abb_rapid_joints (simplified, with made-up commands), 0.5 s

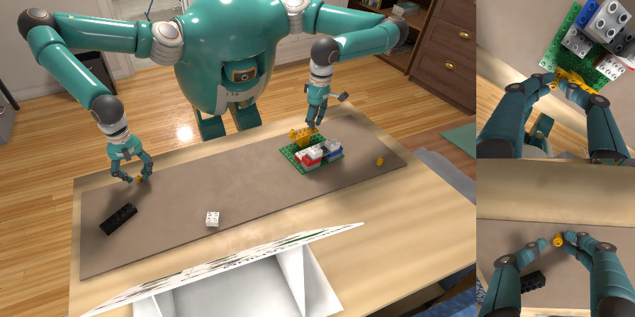R joints 89 121 -83 127 98 -63 -66, 342 -445 816, 0 0 -100, -5 100 0, 26, tips 0 -22 145, 12 21 147, -12 21 147. L joints 102 58 -62 120 -87 98 27, 419 116 865, -3 4 -100, 54 -84 -5, 8, tips 0 13 145, 12 -9 146, -12 -16 147. Torso joints 377. Base. Camera 1004 -380 1436, -67 26 -70, 41 91 -5
T_ROB_R: MoveAbsJ [89.4,120.8,-83.1,127.2,97.6,-63.4,-65.6], v10, fine, tool0;
T_ROB_R: g_MoveTo 25.8;
T_ROB_R: Set_thumb [0.0,-22.1,145.3];
T_ROB_R: Set_index [11.5,20.6,146.5];
T_ROB_R: Set_middle [-11.5,21.0,146.5];
T_ROB_L: MoveAbsJ [102.1,58.2,-62.3,119.8,-86.8,98.1,27.2], v10, fine, tool0;
T_ROB_L: g_MoveTo 8.2;
T_ROB_L: Set_thumb [0.0,13.0,145.4];
T_ROB_L: Set_index [11.5,-8.7,146.3];
T_ROB_L: Set_middle [-11.5,-15.9,147.1];
Set_torso [377.0];
Set_base [0.0,0.0,0.0];

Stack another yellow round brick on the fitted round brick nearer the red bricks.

T_ROB_R: MoveAbsJ [89.4,120.8,-83.1,127.3,97.5,-63.2,-65.5], v10, fine, tool0;
T_ROB_R: g_MoveTo 26.0;
T_ROB_R: Set_thumb [0.0,-21.5,145.4];
T_ROB_R: Set_index [11.5,20.5,146.6];
T_ROB_R: Set_middle [-11.5,21.7,146.8];
T_ROB_L: MoveAbsJ [105.5,58.9,-61.2,119.3,-82.9,99.6,27.4], v60, fine, tool0;
T_ROB_L: g_MoveTo 25.9;
T_ROB_L: Set_thumb [0.0,22.2,145.4];
T_ROB_L: Set_index [11.5,-21.2,146.3];
T_ROB_L: Set_middle [-11.5,-20.9,147.0];
Set_base [-0.1,0.0,0.0];
